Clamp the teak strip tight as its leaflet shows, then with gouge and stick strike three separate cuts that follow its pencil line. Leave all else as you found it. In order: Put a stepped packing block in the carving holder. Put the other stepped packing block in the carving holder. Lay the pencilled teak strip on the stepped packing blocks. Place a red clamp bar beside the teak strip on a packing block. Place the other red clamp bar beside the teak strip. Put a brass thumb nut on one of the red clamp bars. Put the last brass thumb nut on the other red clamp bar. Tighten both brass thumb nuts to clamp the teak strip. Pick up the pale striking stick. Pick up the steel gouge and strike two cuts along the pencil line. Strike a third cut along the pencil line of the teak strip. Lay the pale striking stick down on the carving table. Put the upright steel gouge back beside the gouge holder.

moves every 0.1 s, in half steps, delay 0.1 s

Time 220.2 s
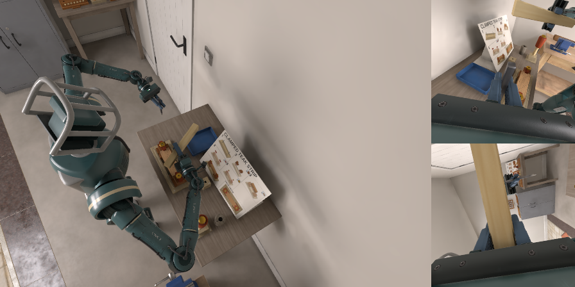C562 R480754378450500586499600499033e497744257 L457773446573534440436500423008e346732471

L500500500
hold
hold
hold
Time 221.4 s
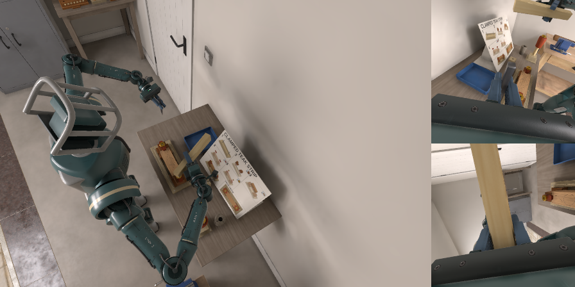C562 R498753363461529587520595477033e490731246 L458773446573534440436500423008e347733471

R576506434476510473500
R575506433475510474500
R579506431475510474500
R579506431476510473500
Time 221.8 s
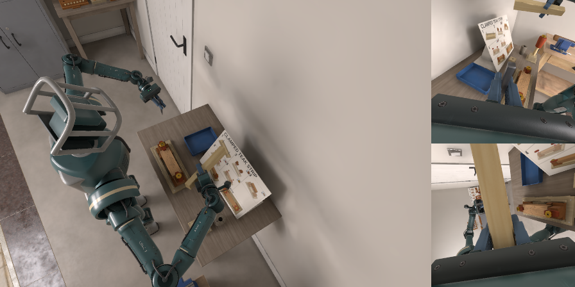C562 R515755348475552582535584458033e485728241 L458773446573534440436500423008e347733471

R578506430476510473500
R576504432476510473500
R576506432475510474500
R578508433475510474500
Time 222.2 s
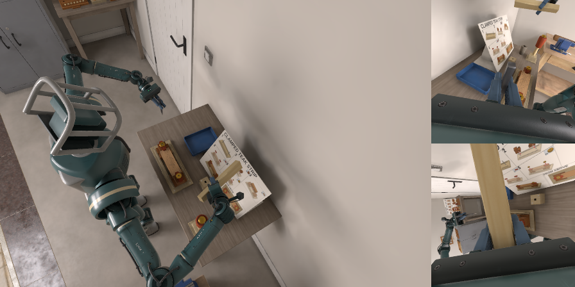C562 R531756332493569572546566441033e483726240 L458773446573534440436500423008e347733471

R579512431476510473500
R576516432476510473500
R575522430475510474500
R576528432475510474500
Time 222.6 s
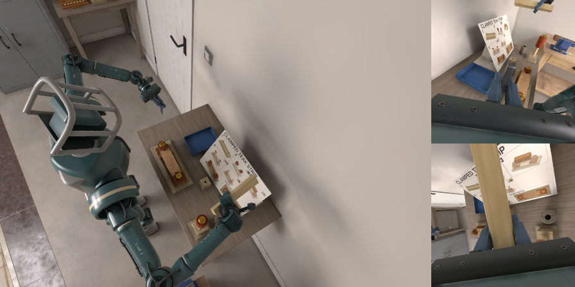C562 R548760317512581557552544426033e483726240 L458773446573534440436500423008e347733471

R574536434476508473500
R570542439476508473500
R564554442478510474500
R557566449481508477500
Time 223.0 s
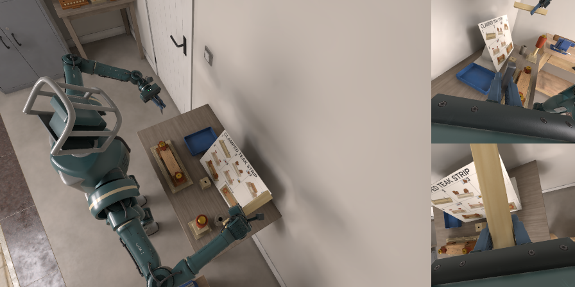C562 R564769303532586540552520417033e483727240 L458773446573534440436500423008e347733471

R546580458482506481500
R538592467485506484500
R527600476490504488500
R516604485493502490500e516514512
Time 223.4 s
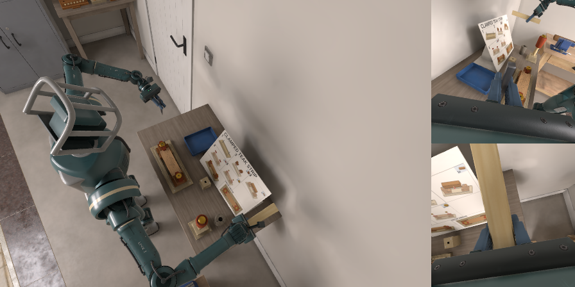C562 R572788295543586529550504413033e484729241 L458773446573534440436500423008e347733471

R510608493e519514515
R503610500500500497500
R501610501
R497610503
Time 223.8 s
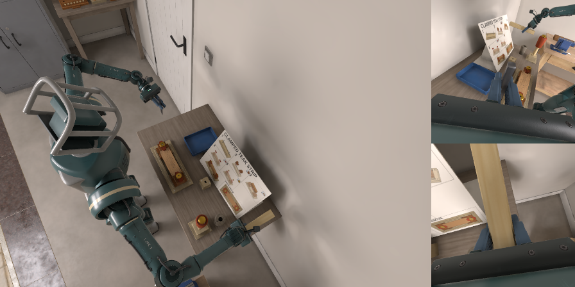C562 R574812293545585527549501413033e489734245 L458773446573534440436500423008e347733471

R497598503
R499586501
R499570501
R497564500
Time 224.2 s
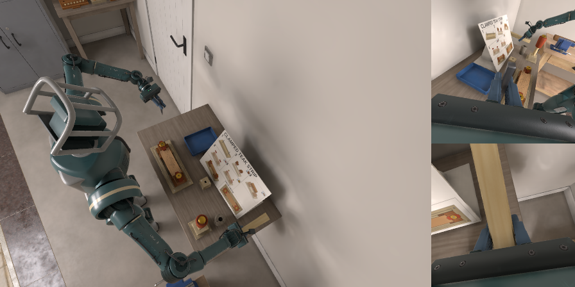C562 R574831294545585527550501413033e493742251 L458773446573534440436500423008e347733471

R500558500
R500552500500502500500
R500538500
R500526500
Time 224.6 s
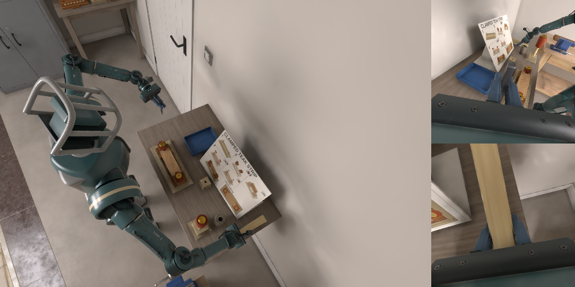C562 R574843294545585527549501413033e495748256 L458773446573534440436500423008e347733471

R500516500
R500510500
hold
hold
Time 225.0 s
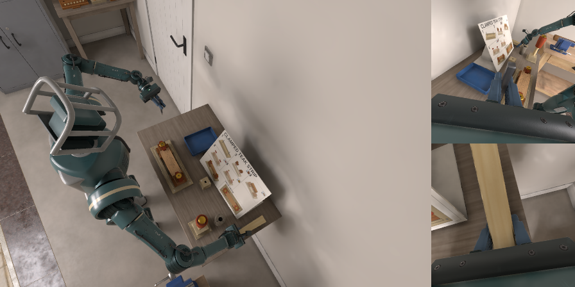C562 R574845293546585526549501413033e495750257 L457773446573534440436500423008e347733471

hold
R500506500500500500521
hold
hold
hold
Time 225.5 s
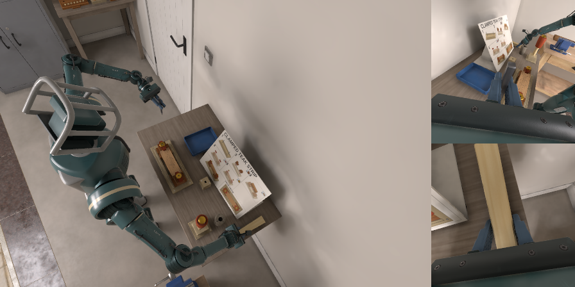C562 R574844294546585526549501413046e495750257 L457773446573534440436500423008e347733471

hold
hold
R500502497 L505502494
R500494497 L512504484500502500500
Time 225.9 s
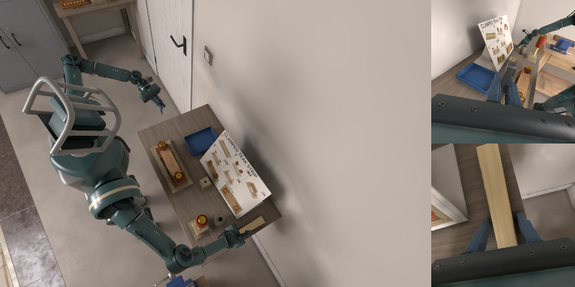C562 R574844294546585526549500413053e495750257 L457773446573534440436500423008e347733471

R499478499 L523510469500504500500
R499458501500498500500 L533516455500504500500
R494442503500496500503 L544522440500506500500
R492426506500496500500 L553526427500508500500
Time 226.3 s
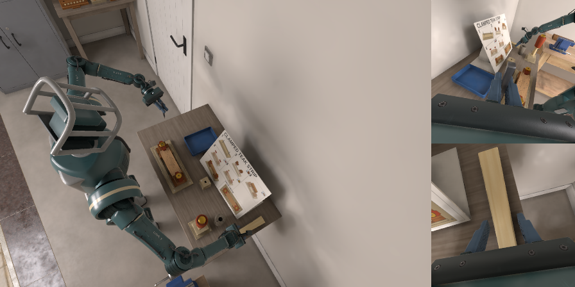C562 R574838294546585526550500413054e494744253 L463776438571534438434500425008e354740473

R488414508501494499505 L560528420500508500500
R485404511501490499500 L562528418500508500500
R481402512501488499505 L560528420501508501500
R478398515503488497500 L561530415501508501500e589530498
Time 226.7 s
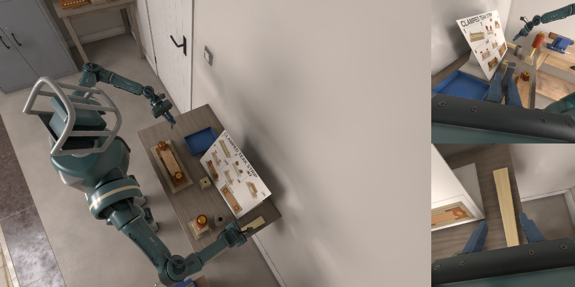C562 R571819295545584529554500416065e488735245 L477782421566534433429500429008e371750474

R475398515503488497505 L562530418501508499500e593528490
R474396517503486497500 L562530418501508499500e594526483
R472400518503486497505 L560530420500508500500e591524478
R471400520503486497500 L560532420500508500500
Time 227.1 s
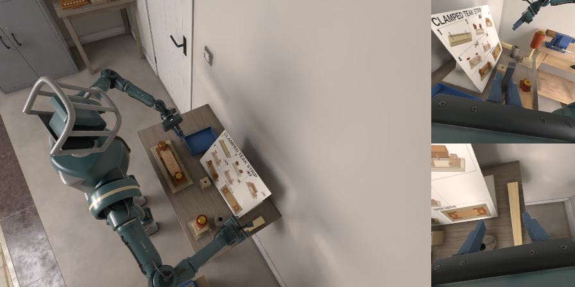C562 R565796299544583535562500421075e481728238 L490789402562534429425500434008e392756470

R466404523501486499504 L562532418501508501500
R456412527503486500500 L562530418501506501500
R445428534504486498500 L560530420500506500500
R434446540503486497500 L560532420500508500500
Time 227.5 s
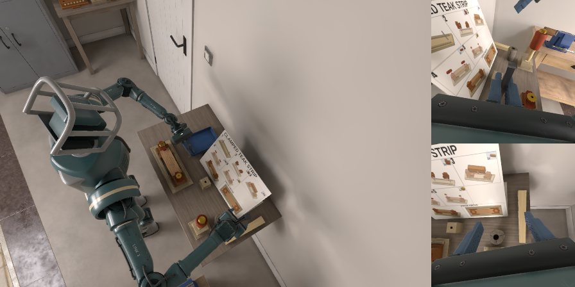C562 R557776304542581540569500428080e474724234 L504796384557534426421500439008e411762460

R424468544501488499500e474494484 L562532418500508500500
R416490548503488500500e474500484 L563530419501508499500
R419504547504488498500 L556528427500506500500
R428510543504490498500 L548524436500506500500
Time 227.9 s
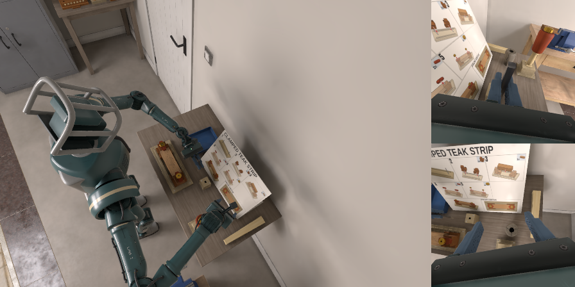C562 R540770314539580546576500435080e469723231 L517802366552534422417500445008e426769443

R441512535503492500500 L539520449
R460510523500494500500 L527514468501502501500
R478508512500496500500 L515508484
hold
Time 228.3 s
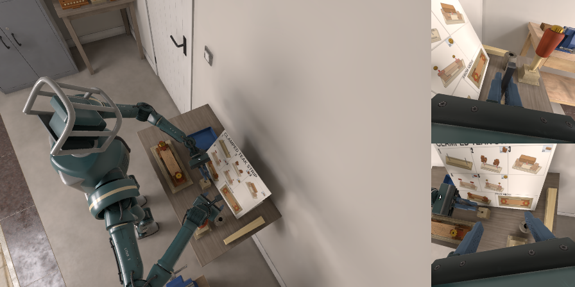C562 R529773320538579548579500439080e467722230 L525806356550534420415500447008e432770432

R499500501
hold
L500500500
hold
L501502501
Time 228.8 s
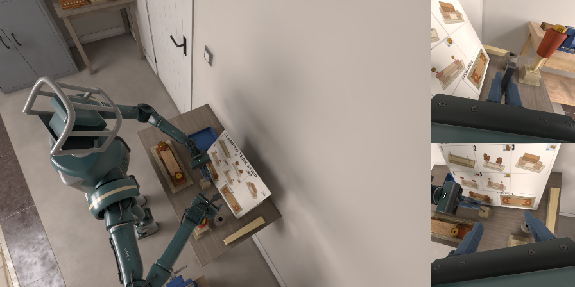C562 R528773320537579549579500439080e467722230 L525807356550534420415500447008e433771432

L501504501
L503504500
L504504501
L503506503
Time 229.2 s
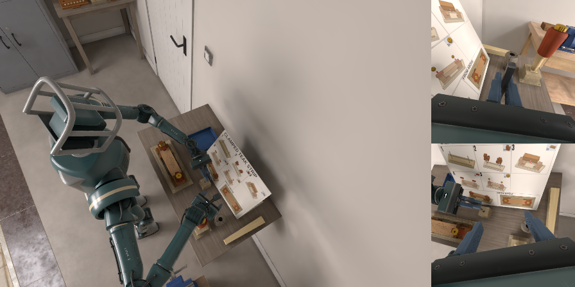C562 R528773320537579549579500439080e467722230 L526808356550534420415500447008e433771431

L501508501
L500510500
L500510500
L500508500
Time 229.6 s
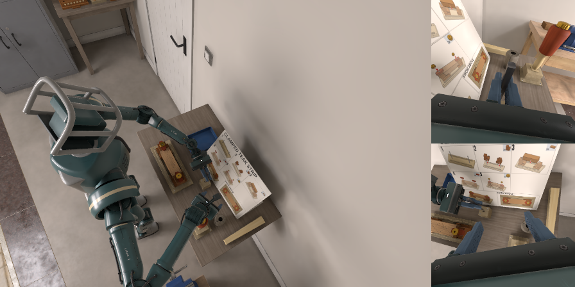C562 R528773320537579549579500439080e467722230 L526810357550534420415500447008e432772430

hold
L499502499
hold
hold
hold
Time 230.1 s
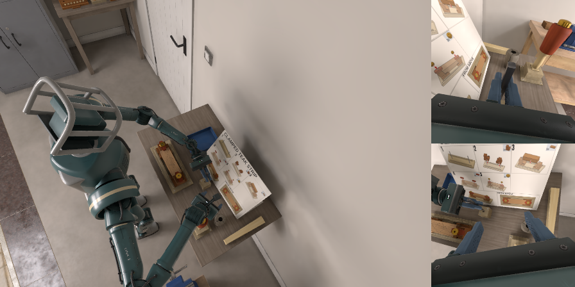C562 R528773320537579549579500439080e467722230 L526810356550534420415500447008e432773430

L500504500
L499508499
L497514497
L499522499
L499528499
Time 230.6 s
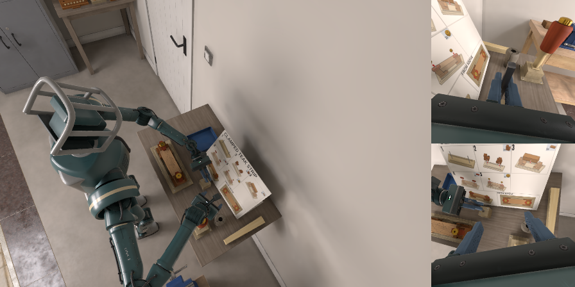C562 R528773320537579549579500439080e467722230 L525813356550534420415500447008e432774428

L499532499
L500530500
L500526500
L501518501
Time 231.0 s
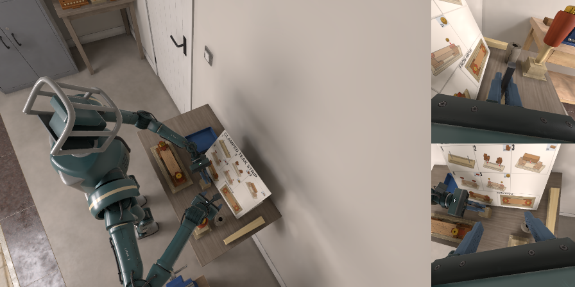C562 R528773320537579549579500439080e467722230 L525819356550534420415500447008e431777424

L500510500
hold
hold
hold
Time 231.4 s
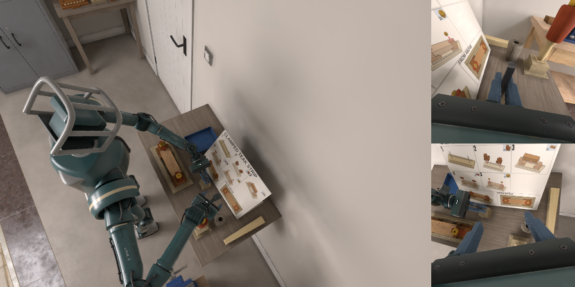C562 R528773320537579549579500439080e467722230 L525821356550534421415500447008e431778423

L500504500500502500530
hold
hold
hold
hold
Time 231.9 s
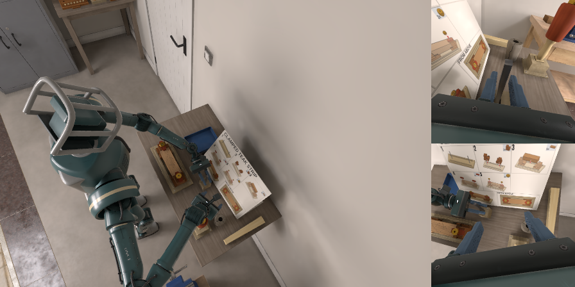C562 R528773320537579549579500439080e467722230 L525822356549534420415500448032e431778422

hold
hold
L496498507
L491496516
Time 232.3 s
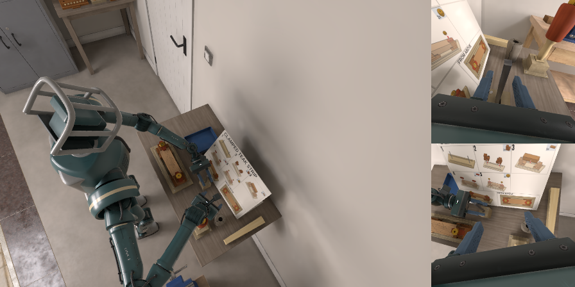C562 R528773320537579549579500439080e467722230 L525822356549534420415500447038e431778423

L483494528
L476490535
L469482540
L463470534500500500522
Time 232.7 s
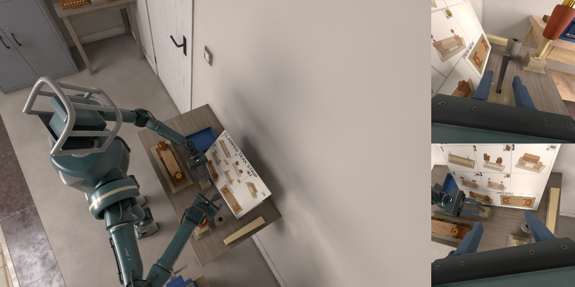C562 R528773320537579549579500439080e467722230 L520819364550535420415500447038e426778432

L460454520
L456440506499500499540
L453428489499500499533
L452420478e503432562
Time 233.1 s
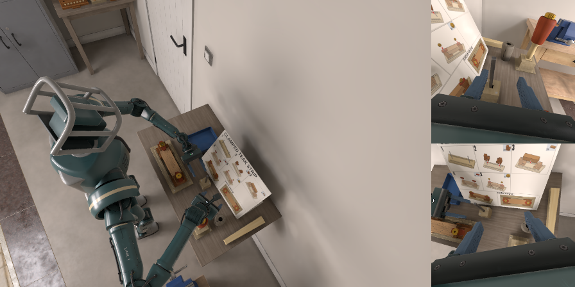C562 R528773320537579549579500439080e467722230 L510806365550534421415501447065e420771446

L458428475499502501500
L465438479
L475456486
L484470491
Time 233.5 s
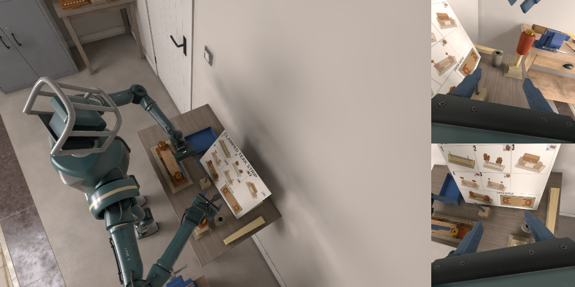C562 R528773320537579549579500439080e467723230 L503793361550534420415500447080e423757455

L491486495
hold
L500500500500500500500
hold
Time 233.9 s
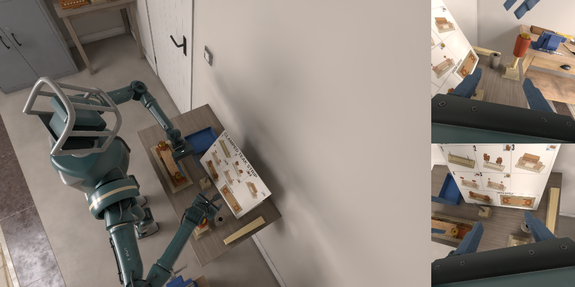C562 R528773320537579549579500439080e467723230 L502791360550534420415500447080e424754456

hold
hold
hold
hold
